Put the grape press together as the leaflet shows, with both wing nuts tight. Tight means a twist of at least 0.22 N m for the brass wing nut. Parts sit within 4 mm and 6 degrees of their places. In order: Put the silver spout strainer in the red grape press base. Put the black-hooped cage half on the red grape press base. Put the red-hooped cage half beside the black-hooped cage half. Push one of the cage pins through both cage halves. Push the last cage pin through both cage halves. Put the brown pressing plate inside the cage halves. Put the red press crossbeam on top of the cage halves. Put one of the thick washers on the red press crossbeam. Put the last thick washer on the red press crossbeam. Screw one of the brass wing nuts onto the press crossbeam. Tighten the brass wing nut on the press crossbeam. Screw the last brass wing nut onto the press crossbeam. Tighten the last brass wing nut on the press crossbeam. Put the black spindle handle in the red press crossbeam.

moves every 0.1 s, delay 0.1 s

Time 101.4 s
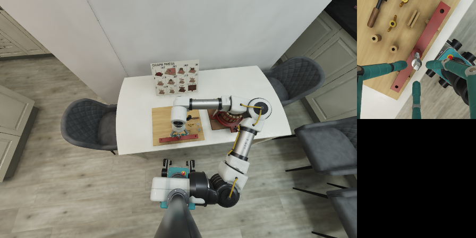C567 R498704309500600500510500401038t500474699i522513699m478513699e586622310

R499543499i502501500
R499554499
R499558499e496529509
R499557499
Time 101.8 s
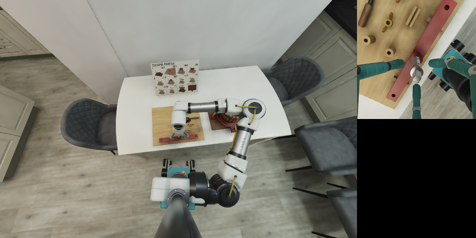C567 R498719309500600500510500401050t500469699i527516699m473516699e585628312

R499552498
R499541498
R499530499501501500500
R499517499
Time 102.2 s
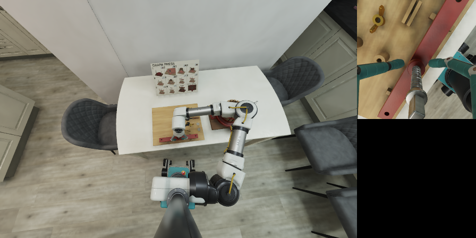C567 R498734310500600500510500401050t500469699i527516699m473516699e583638316

hold
hold
hold
hold
